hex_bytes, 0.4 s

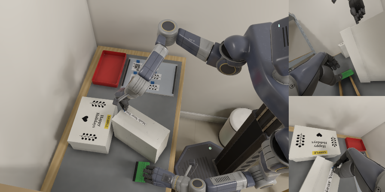R -90 988 577, 9 98 -20, -69 20 70, 0, tips 15 39 124, 17 50 125, 6 45 64, -10 42 57, -22 41 52. L 36 1128 319, -48 80 37, 82 56 -14, 20, tips 15 -29 125, 21 -64 126, 4 -65 125, -12 -65 122, -28 -67 109. Base. Camera 1209, 1 84 55, 100 -1 0

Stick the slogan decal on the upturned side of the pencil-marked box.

7FA7FB86F800800800FFF800800800800800800800800800800800800800800800800800800800800800CA1800800800800800800800800800800800800800800800800800800
